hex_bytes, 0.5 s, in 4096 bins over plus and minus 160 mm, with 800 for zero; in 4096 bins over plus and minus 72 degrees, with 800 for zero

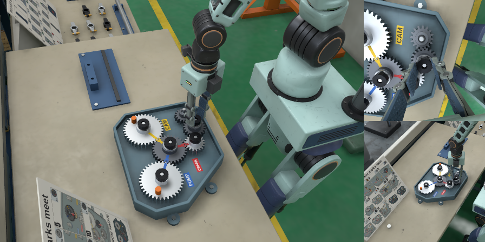R 90 726 652, 0 100 1, 71 0 70, 31. Base. Camera 828, 5 75 65, 100 -7 0

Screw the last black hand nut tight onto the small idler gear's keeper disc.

800800800800800800DE2800800800
